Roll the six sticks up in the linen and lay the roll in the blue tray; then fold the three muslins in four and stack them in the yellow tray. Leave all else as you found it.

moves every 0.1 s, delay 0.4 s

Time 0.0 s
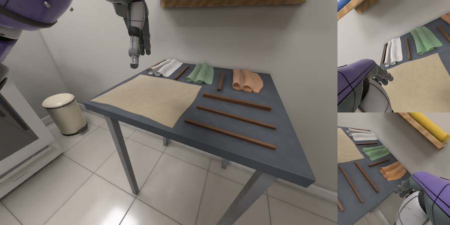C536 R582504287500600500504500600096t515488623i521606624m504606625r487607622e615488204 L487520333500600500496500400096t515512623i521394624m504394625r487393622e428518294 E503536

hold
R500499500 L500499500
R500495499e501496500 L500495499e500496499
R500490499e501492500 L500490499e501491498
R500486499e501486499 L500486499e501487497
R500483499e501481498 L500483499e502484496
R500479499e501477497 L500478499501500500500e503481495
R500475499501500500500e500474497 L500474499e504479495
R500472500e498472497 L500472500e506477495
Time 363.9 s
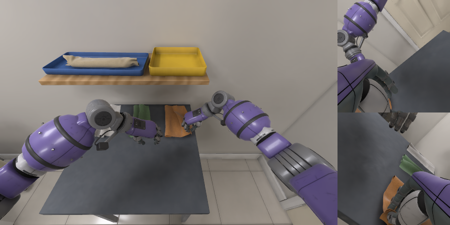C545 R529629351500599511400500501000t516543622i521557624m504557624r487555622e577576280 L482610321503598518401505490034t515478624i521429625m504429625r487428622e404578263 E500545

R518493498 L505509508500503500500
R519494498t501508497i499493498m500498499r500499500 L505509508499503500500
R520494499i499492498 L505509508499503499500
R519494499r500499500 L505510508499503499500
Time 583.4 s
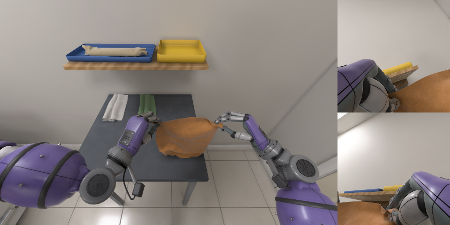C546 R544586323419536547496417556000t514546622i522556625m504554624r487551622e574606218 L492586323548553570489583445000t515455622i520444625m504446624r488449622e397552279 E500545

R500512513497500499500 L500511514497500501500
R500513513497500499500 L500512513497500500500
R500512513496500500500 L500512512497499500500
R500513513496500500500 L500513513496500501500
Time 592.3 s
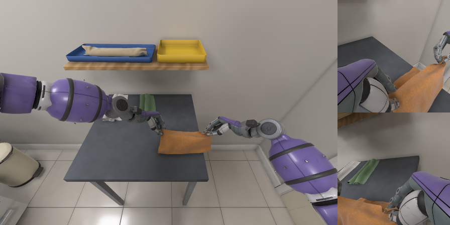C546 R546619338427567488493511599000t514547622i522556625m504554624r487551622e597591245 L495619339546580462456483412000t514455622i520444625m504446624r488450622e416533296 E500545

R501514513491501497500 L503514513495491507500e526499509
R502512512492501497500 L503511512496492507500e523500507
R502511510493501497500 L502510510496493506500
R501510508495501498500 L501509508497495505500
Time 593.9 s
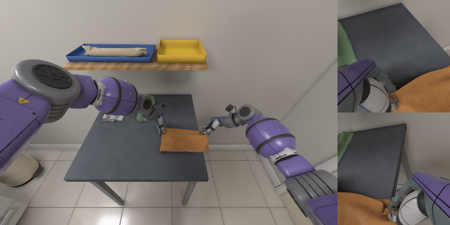C546 R548636351433567468501543590000t515547622i522556626m504554624r487551622e585586270 L497635353534583457492457410000t515455622i520444625m504446624r488450622e442539304 E500545

hold
hold
R501500502 L501498501t503485493i500513495m500504498r500499500
R500500504t502504497i499494497m500501499r500505500 L500497502t502493497i500507497m500500499r500495500
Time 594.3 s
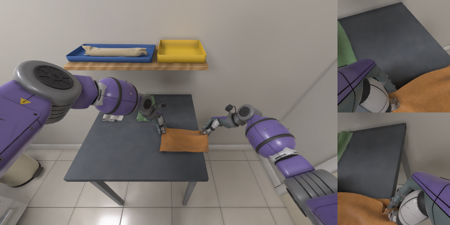C546 R548636351433567468501544590000t515547622i522556626m504554624r487551622e585586270 L497635353534583456492456411000t515455622i520444625m504446624r488450622e442540304 E500545

R500500504t501488502i499505500m500510501r500511500 L500497502t501508501i500497500m500492501r500489500e497502499
Rt500479503i499512500m500513501r500514500 Lt500517502i500490500m500488501r500485501e495504499
Rt501478503i500513500m500513501 L500500500t501518502i500489500m500489501r500489500
R500500501t500487501i500508500m500507500r500509500 L500499500i500493500r500494500
R500499502 L500498501t500504500m500498500e497503499
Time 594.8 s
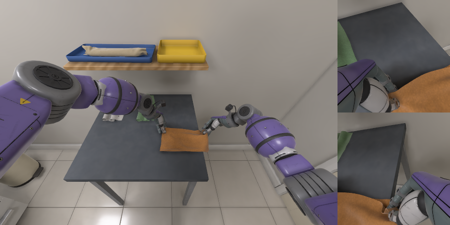C546 R548636352433567468501544590000t515546621i522557625m504555624r487552622e585586271 L497635354534583456492456410000t515455622i521444625m504446624r488448622e442540304 E500545

Rt500499500 L500499501e496505499
R499500501 Le497505499
R501500501 L499500501
R506499502 L495498501
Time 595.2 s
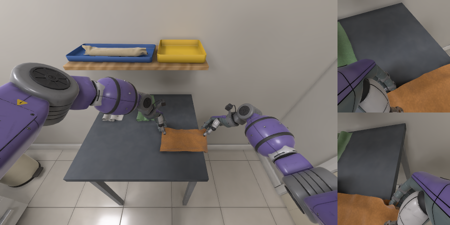C546 R548636352433567468501544590029t515525624i521569625m504569625r487566622e584585271 L497634354534583456492456411024t515472624i521434625m504434625r488434622e441540304 E500545

R511500502 L490497502e489502497
R514498503 L486495503
R514498502 L485496502
R514498502 L486496502
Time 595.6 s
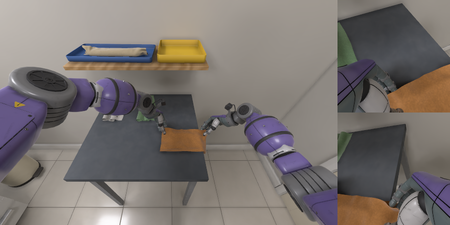C546 R548636353433567468501544590031t515524624i521569625m504570625r487570622e584585272 L497634354534583456492456410025t515473624i521434625m504433625r488433622e439542304 E500545

R514499502500500501500 L486496502501500500500
R512497501503496503500 L487493500504502498500
R510497499506492504500 L489490497507504495500
R509496497508490505500 L489488496508505494500
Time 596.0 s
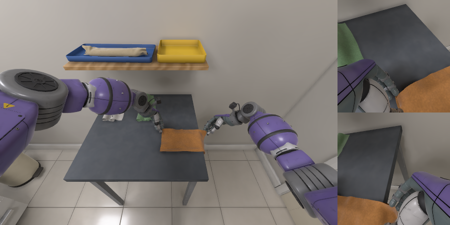C546 R552635354433567468501544590031t515524624i521569625m504570625r487570622e585584273 L493632355534583456492456411025t515473624i521434625m504433625r488433622e435542303 E500545

R509496497508490506500 L489488495508505494500
R509496497507490506500 L489487496508505494500
R509496498507489506500 L489488496509505493500
R509496498507489506500 L489488496509505493500
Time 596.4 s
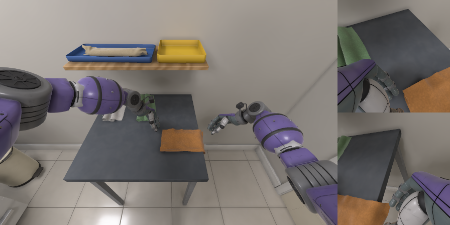C546 R558634354432566467495540592031t515524624i521569625m504570625r487570622e586582274 L487629355536584460489461409025t515473624i521434625m504433625r488433622e428540301 E500545

R508497498507490505500 L489490495508505494500
R505498498505494503500 L493493497
hold
hold
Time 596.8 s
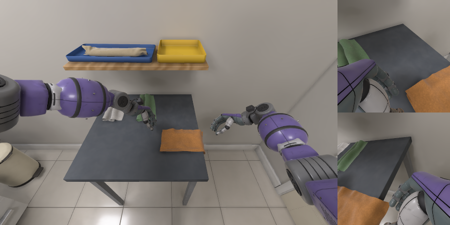C546 R561633353432564465480530593031t515524624i521569625m504570625r487570622e585579278 L483625354540585466480472406025t515473624i521434625m504433625r488433622e417539296 E500545

L501500500500500500500
hold
hold
hold
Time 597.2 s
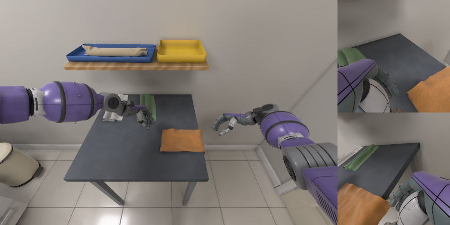C546 R564631352432563463468520593031t515524624i521569625m504570625r487570622e584575282 L479621353544585472473483405025t515473624i521434625m504433625r488433622e411540293 E500545

R501500498 L501500498 B502500500
R501500495 L501500495 B504501500
R502500492 L502501492 B507502500
R503500490 L503501490e499492500 B510503500
R503500488 L503500488e499489500 B513503500
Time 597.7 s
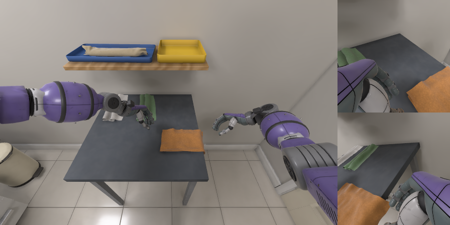C546 R564631352432563463468520593031t515524624i521569625m504570625r487570622e584575282 L480621353544585472473483405025t515473624i521434625m504433625r488433622e410540293 E500545

R504501487 L504500487e499488500 B514504500
R504501486 L504500487e500489501 B514504500
R504500486 L503500486e502489502 B514504500
R503499487 L503500487e503487502 B513503500
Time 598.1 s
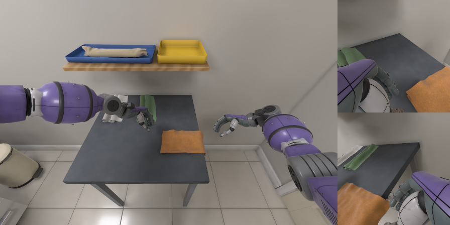C546 R564631350432563463468520593031t515524624i521569625m504570625r487570622e586578278 L480621350544586472473483405025t515473624i521434625m504433625r488433622e410538293 E500545

R503500489 L504500489e505487503 B511503500
R502501491 L503500491e505489503 B509502500
R501499494 L501499494e504492502 B506501501
R501499497 L501500496e502496501
